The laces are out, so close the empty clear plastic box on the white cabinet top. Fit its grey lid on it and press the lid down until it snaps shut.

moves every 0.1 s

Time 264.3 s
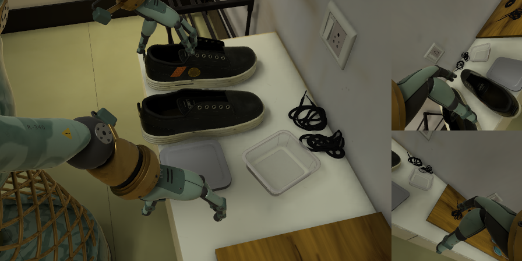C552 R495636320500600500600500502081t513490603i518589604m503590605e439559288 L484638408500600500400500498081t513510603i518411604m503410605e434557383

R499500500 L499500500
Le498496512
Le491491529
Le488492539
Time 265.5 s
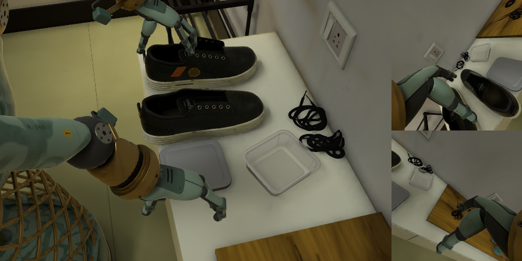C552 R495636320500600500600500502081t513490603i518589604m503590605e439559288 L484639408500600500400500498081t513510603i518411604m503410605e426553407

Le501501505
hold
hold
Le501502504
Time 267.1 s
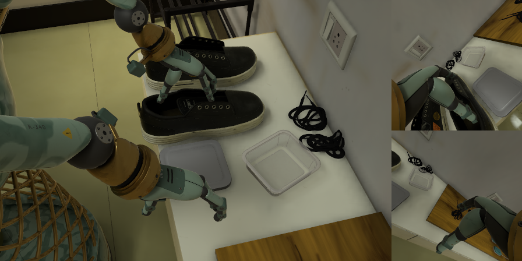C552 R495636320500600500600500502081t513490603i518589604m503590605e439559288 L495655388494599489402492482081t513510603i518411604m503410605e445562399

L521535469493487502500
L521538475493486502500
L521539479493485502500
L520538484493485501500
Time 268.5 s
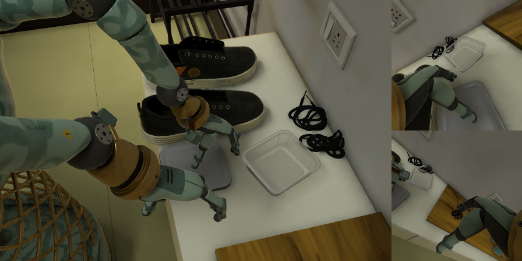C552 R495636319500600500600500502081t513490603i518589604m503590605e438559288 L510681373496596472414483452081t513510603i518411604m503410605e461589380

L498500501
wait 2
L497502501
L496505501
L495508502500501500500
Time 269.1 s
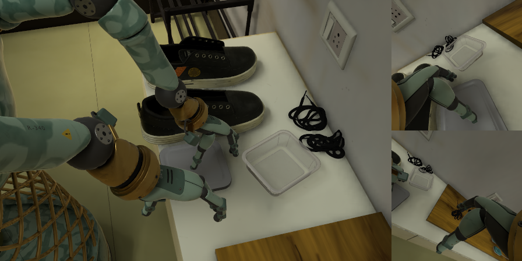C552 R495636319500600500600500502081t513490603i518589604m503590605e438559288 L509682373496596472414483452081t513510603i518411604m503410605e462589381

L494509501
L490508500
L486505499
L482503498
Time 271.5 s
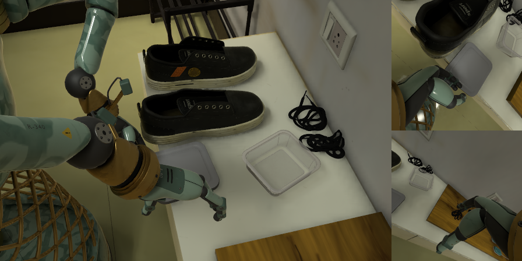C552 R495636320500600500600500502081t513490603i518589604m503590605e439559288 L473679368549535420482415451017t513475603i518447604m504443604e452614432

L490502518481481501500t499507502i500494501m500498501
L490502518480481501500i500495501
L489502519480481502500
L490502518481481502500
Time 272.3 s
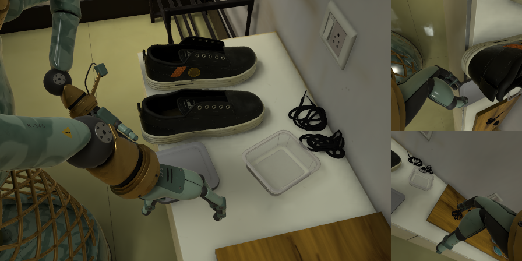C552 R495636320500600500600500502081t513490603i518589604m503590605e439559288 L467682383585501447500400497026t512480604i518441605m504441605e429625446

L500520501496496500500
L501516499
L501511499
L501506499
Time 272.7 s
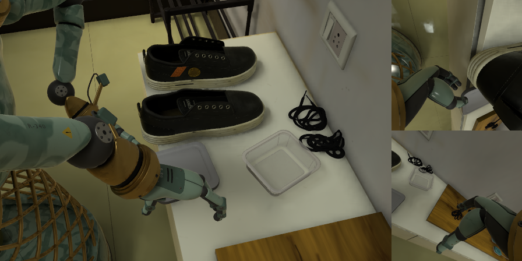C552 R495636320500600500600500502081t513490603i518589604m503590605e439559288 L467689383586500449500400500027t512480604i518441605m504441605e430630443

hold
L500500499500500500500
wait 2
L501499498
L503499496500499500500
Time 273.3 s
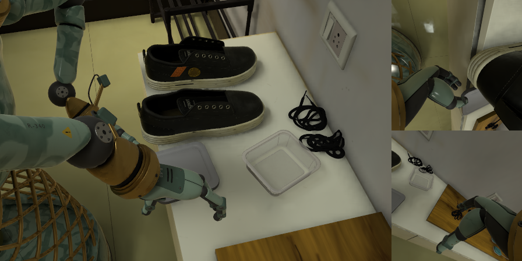C552 R495636320500600500600500502081t513490603i518589604m503590605e439559288 L468689383586500449500400500027t512480604i518441605m504441605e431630443

L506500494
L509500492t501496500i500504500m500504500
L511499492t501495500
L511499493i500505500m500505500
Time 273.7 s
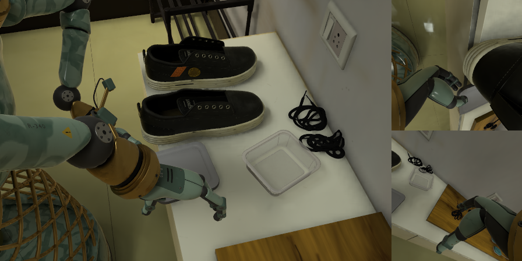C552 R495636320500600500600500502081t513490603i518589604m503590605e439559288 L472689380587500450500400500021t513478604i518444605m504444605e434632441

L508500494500499500500t500496500i500505500m500505500
L505500496t500496500i500505500m500505500
L503500498i500505500m500505500
Lt500496500i500505500m500505500
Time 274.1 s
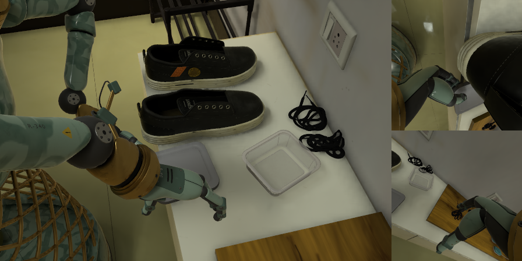C552 R495636320500600500600500502081t513490603i518589604m503590605e439559288 L475689378587500451500400500011t513473604i518450605m504450605e436632439

Lt500496500i500505500m500505500
Lt500496500i500505500m500505500
Lt500496500i500506500m500505500
Lt500496500m500504500
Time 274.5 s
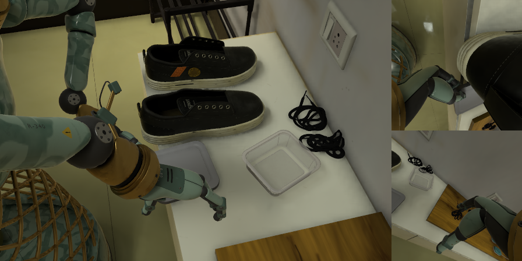C552 R495636320500600500600500502081t513490603i518589604m503590605e439559288 L475689378587500451500400500002t513469605i518455606m504455605e436632439

Lt500497499m500501499
Lt501490496i499507496m500502498
Lt502482492i499511494m500503497
Lt502481492i499511494m500505497
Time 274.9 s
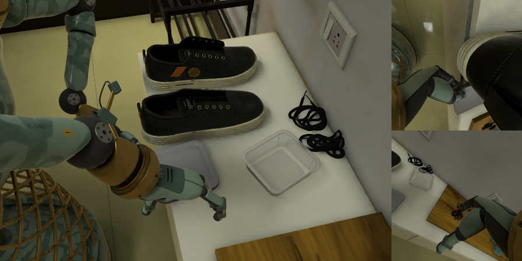C552 R495636320500600500600500502081t513490603i518589604m503590605e439559288 L475689378587500451500400500000t513468604i518457605m504457604e436632439

L500500499
hold
L500500499
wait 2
L499497500
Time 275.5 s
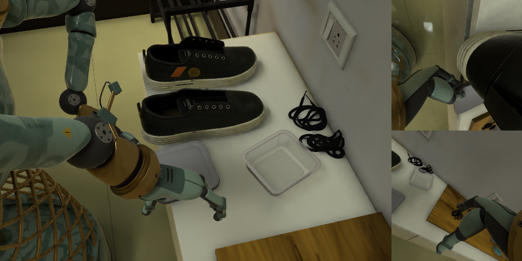C552 R495636320500600500600500502081t513490603i518589604m503590605e439559288 L475689378587500451500400500000t513467604i519457605m503457604e436632439

L500493500
L501484500
L502475499
L505468499
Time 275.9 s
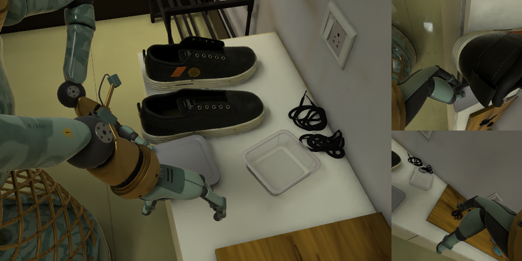C552 R495636320500600500600500502081t513490603i518589604m503590605e439559288 L475682378587500451500400500000t513467604i519458605m503457604e436628441

L508465497
L514469491
L521477486500498499500
L529487485500496499500
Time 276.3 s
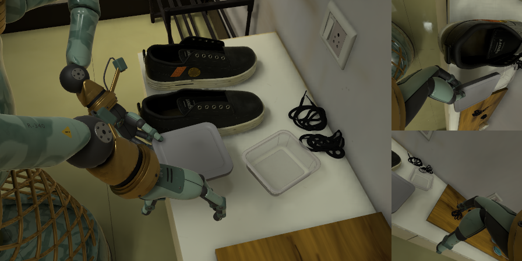C552 R495636320500600500600500502081t513490603i518589604m503590605e439559288 L482669374588500452500400500000t513467604i519458605m503457604e441622441

L535494488500494499500
L539496496500491499500
L542495505500489500500
L540495509500489500500
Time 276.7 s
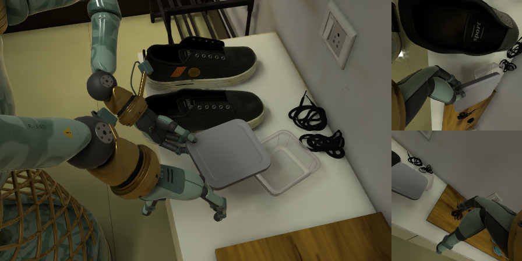C552 R495636320500600500600500502081t513490603i518589604m503590605e439559288 L500666373593500463500400500000t513467604i519458605m503457604e450619434

L535496509500490500500
L525497507500492500500
L516497505500495500500
L507498503
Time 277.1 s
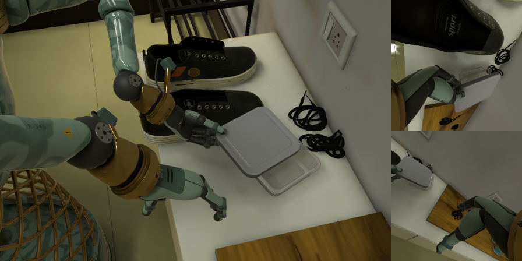C552 R495636320500600500600500502081t513490603i518589604m503590605e439559288 L512665377597500475500400500000t513467604i519458605m503457604e453617430

L501500501500499500500
hold
hold
L502500499500500501500
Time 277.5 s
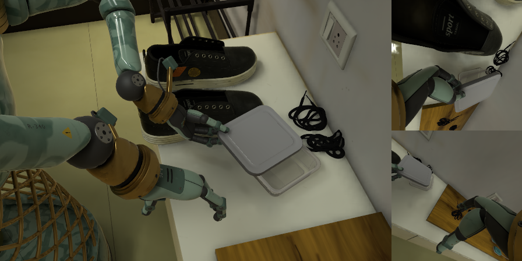C552 R495636320500600500600500502081t513490603i518589604m503590605e439559288 L513665377597500475500400500000t513467604i519458605m503457604e453617430

L507501498500500503500
L514503496500501505500
L519504496500501507500
L522504496500500508500e510495486
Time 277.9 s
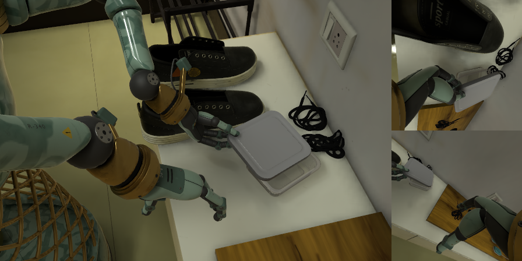C552 R495636320500600500600500502081t513490603i518589604m503590605e439559288 L519667376596507475508400500000t513467604i519458605m503457604e456615427

L522504495500500508500
L517506496499500506500
L512507497499500504500
L506507499
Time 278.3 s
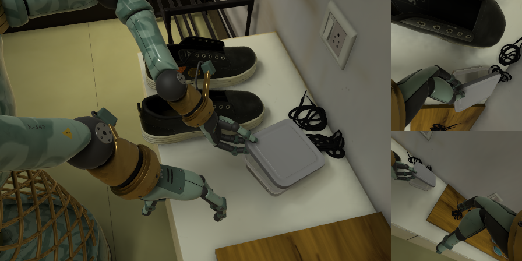C552 R495636320500600500600500502081t513490603i518589604m503590605e438559288 L527670374595516475517401501000t513467604i519458605m503457604e460614421

L501506500
L497505500
L496503501
L495501501
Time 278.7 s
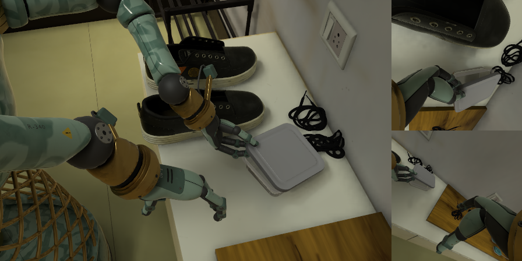C552 R495636320500600500600500502081t513490603i518589604m503590605e438559288 L527672374595517475517402501000t513467604i519458605m503457604e460615420

L495499501501500501500t501487495i498508497m501505498
L495498500501500502500t500495499i499503499m500502500
L496496500501500503500t500501500i500499500m500499500
L498494500502501504500t500502500i501498500m499498500
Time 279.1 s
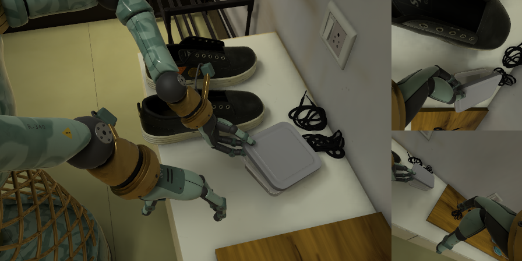C552 R495636320500600500600500502081t513490603i518589604m503590605e438559288 L526671375595520475520402500000t513469604i519457605m503456605e460613421

L500492500503501505500t500499499i500500499m500500499
L501492500503500506500t500500499i500499500m500499500
L500492500503500507500t500503500i500496500m500496500
L501493499504500507500t500514500i500484500m500485500
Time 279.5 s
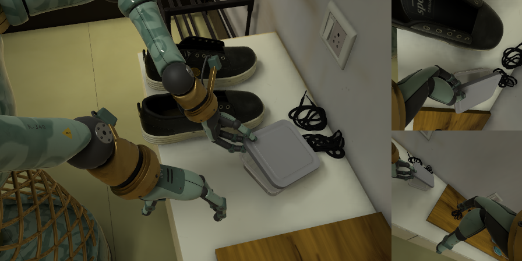C552 R495636320500600500600500502081t513490603i518589604m503590605e438559288 L526668375592530475529405496003t513470604i519455605m503454605e461608419

L502494499504501508500t500506500i500492500m500494500
L501495499504501510500t500511500i499488500m500489500
L501497499505500511500t500504501i499496501m500496501
L499499499505500512500t500512501i499488501m500487501
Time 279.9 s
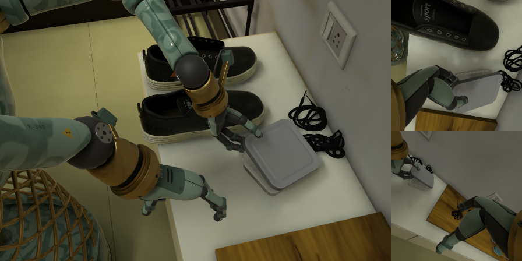C552 R495636320500600500600500502081t513490603i518589604m503590605e438559288 L527667374587544477543410489027t513481604i518441605m503442605e463604413

L495501499504500513500t500518500i499483500m500482500
L491502501503500511500t500524500i500476500m501479501
L488502502502500508500t500522498i500478498m501477499
L488501503501500504500i500486498
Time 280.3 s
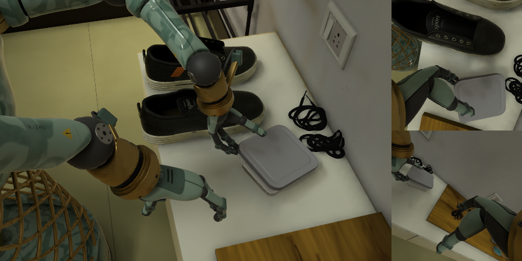C552 R495636319500600500600500502081t513490603i518589604m503590605e438559288 L524668375578559479557420485074t513505605i518417606m504419606e464604410

L491500503m500491499
L494500502
hold
L499500500
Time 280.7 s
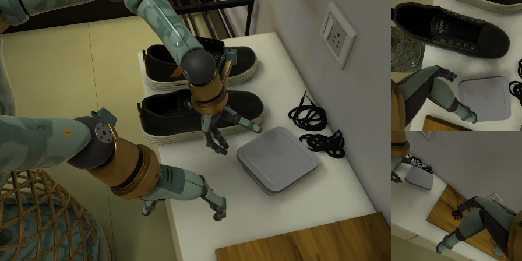C552 R495636320500600500600500502081t513490603i518589604m503590605e438559288 L521668375577560479558420484081t513511603i518411604m504410605e464603412

hold
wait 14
L500497498502502499500
L501494497505505498500
L504492495509509496500
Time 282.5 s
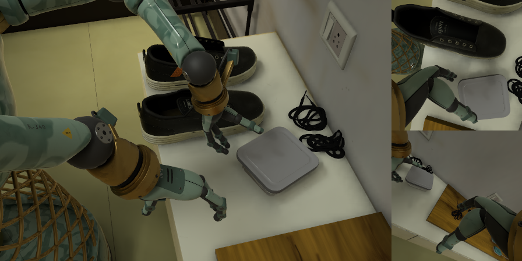C552 R495636320500600500600500502081t513490603i518589604m503590605e438559288 L522667375577560479556420479081t513511603i518411604m504410605e464603411

L507491492512513495500
L509494491515516494500
L510498491517518492500
L511501492517518492500
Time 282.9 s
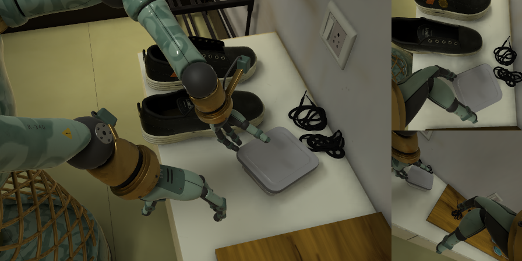C552 R495636319500600500600500502081t513490603i518589604m503590605e438559288 L526664371577558474540423450081t513511603i518411604m504410605e465601403

L512503492517518493500
L513504491517519492500
L512504491517519492500
L512503492517518493500
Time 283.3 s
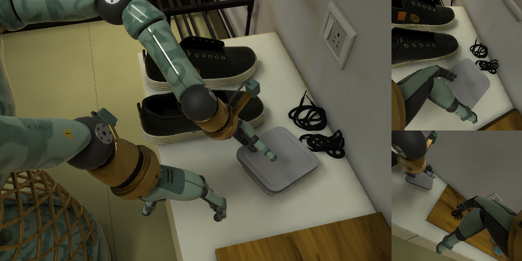C552 R495636319500600500600500502081t513490603i518589604m503590605e438559288 L532666366575557467514438423081t513511603i518411604m504410605e466604395

L512503493516518492500
L511504493515517492500
L510505493515515493500
L508506495512512495500
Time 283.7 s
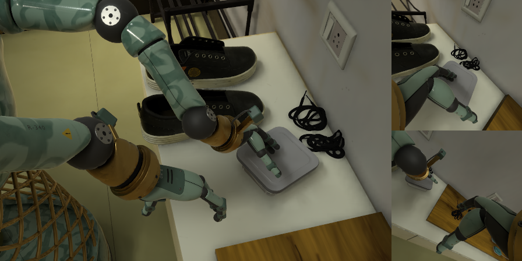C552 R495636319500600500600500502081t513490603i518589604m503590605e438559288 L538668363572558462486459410081t513511603i518411604m504410605e466608388

L505506497507508497500
L501506499503504498500
L499506500501502499500
L497506500
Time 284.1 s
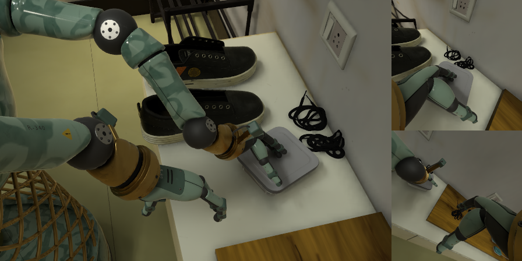C552 R495636319500600500600500502081t513490603i518589604m503590605e438559288 L540671361570559460477466409081t513511603i518411604m504410605e465611386

L496504499
L496502499
L496502499m498500500
L497502500
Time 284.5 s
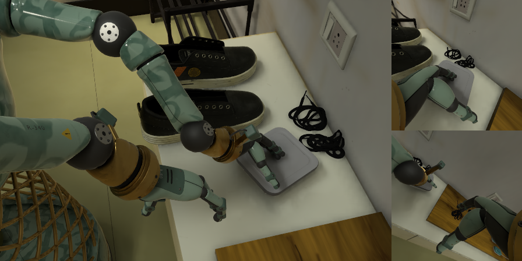C552 R495636319500600500600500502081t513490603i518589604m503590605e439559288 L539672361571559460477467409081t513511603i518411604m506410605e465612386

hold
Lm497500500
Lm496500500
hold
Lm495499501
hold
Lm495499501
Lm494499500
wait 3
Lm494499499
hold
hold
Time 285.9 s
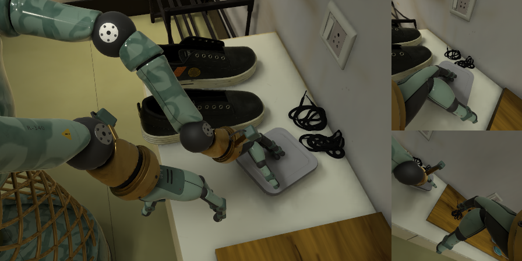C552 R495636319500600500600500502081t513490603i518589604m503590605e439559288 L539672361571559461476467408081t513511603i518411604m504411605e465612386

hold
hold
Lm494498500
hold
hold
hold
hold
hold
hold
hold
Lm494498500
hold
hold
hold
hold
Lm494497500
hold
hold
hold
hold
Lm494497499
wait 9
Lm495497499
hold
L498504500
L498505500
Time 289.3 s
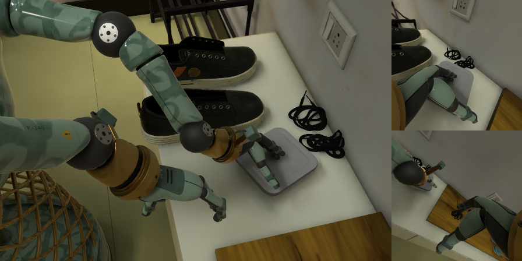C552 R494636319500600500600500502081t513490603i518589604m503590605e439559288 L539672361571559461476468408081t513511603i518411604m503410605e465612385

L498507500
L498509501
L498511500m494496500
L498512500
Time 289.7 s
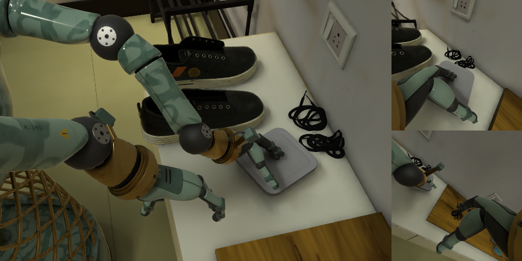C552 R494636319500600500600500502081t513490603i518589604m503590605e439559288 L538673361571559462476468408081t513511603i518411604m506412605e465613385

L499512500
Lm491493500
hold
L500509499m490492500
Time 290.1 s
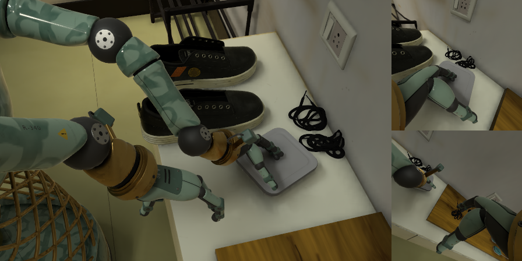C552 R494636319500600500600500502081t513490603i518589604m503590605e439559288 L538673361572559462476470408081t513511603i518411604m507413605e465614384

L499505499m490491500
L499500499m489491500
L500494500m489492499
L500487501m489493498
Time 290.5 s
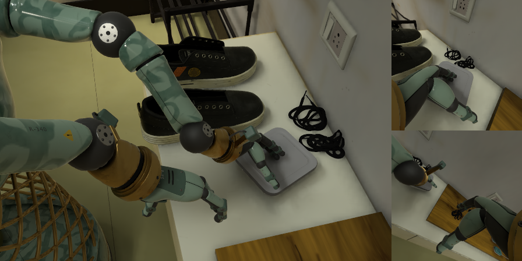C552 R495636319500600500600500502081t513490603i518589604m503590605e439559288 L539671361570559461477468408081t513511603i518411604m500407606e465612385

L499480501
L497474502m501501500
L493473504m506505501
L488475508m507506501
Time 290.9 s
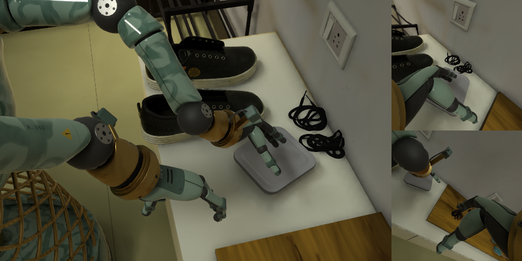C552 R495636319500600500600500502081t513490603i518589604m503590605e438559288 L537660362570559460477466409081t513511603i518411604m499408605e466602389

L480478513m505504500
L473481516m503502500
L470485517
L473488515
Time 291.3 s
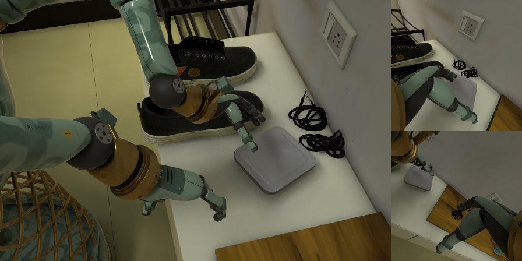C552 R495636319500600500600500502081t513490603i518589604m503590605e438559288 L525652369570559460477466409081t513511603i518411604m503410605e464590399

L481492511
L488496507
hold
hold
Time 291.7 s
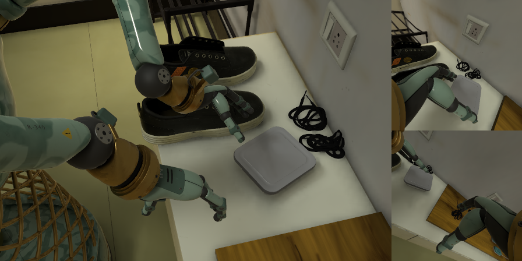C552 R495636319500600500600500502081t513490603i518589604m503590605e438559288 L521650371570559460477466409081t513511603i518411604m503410605e462586403

hold
hold
L499500501
hold
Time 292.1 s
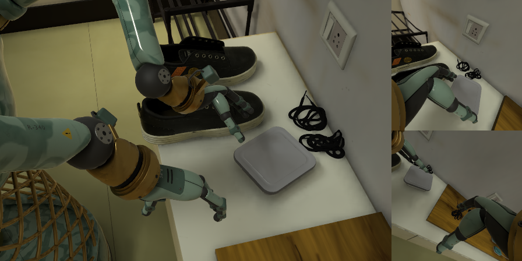C552 R495636319500600500600500502081t513490603i518589604m503590605e438559288 L521650371570559460477466409081t513511603i518411604m503410605e462586403

hold
hold
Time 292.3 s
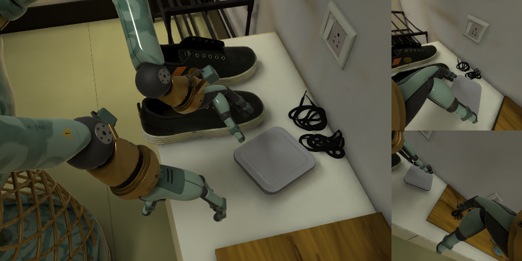C552 R495636319500600500600500502081t513490603i518589604m503590605e438559288 L521650371570559460477466409081t513511603i518411604m503410605e462586403

L499500500
hold
hold
hold
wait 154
done
